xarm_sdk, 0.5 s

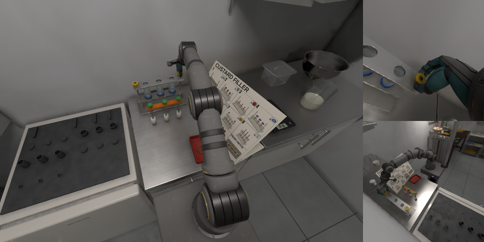R 706 -102 186, 3 1 -100, 98 -18 3, 26, tips 13 20 104, 20 58 105, 5 59 105. Base. Head -19 52. Camera 11 133 690, 59 -21 -78, -33 -94 0
arm.set_servo_cartesian([706.1, -102.1, 186.1, 178.2, -1.1, 79.7])
arm.set_gripper_position(271)
arm.move_thumb(12.6, 19.8, 104.3)
arm.move_index(19.7, 57.8, 105.0)
arm.move_middle(5.2, 58.5, 104.9)
base.move(0.0, 0.0, 0.0)
head.move(-19.4, 51.5)

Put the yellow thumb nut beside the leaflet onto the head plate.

arm.set_servo_cartesian([706.0, -101.8, 185.3, 178.2, -1.1, 79.7])
arm.set_gripper_position(418)
arm.move_thumb(12.4, 13.0, 104.4)
arm.move_index(19.9, 65.4, 105.3)
arm.move_middle(5.1, 66.2, 105.1)
base.move(0.1, -0.1, 0.0)
